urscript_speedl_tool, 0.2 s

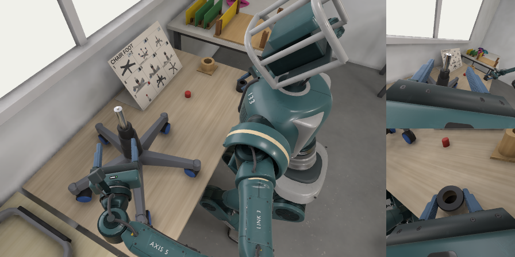R 274 918 1026, -81 56 -18, -22 1 98, 58. L -201 536 355, -18 3 98, 98 0 18, 78. Base. Camera 955, 0 79 61, 100 0 0

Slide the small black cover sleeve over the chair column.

speedl(in_tool([0.000, 0.000, 0.000, 0.00, 0.00, 0.00]), a=5) # right
rq_move(211) # right
speedl(in_tool([0.000, 0.000, 0.000, 0.00, 0.00, 0.00]), a=5) # left
rq_move(75) # left
set_base([0.000, 0.000, 0.00])
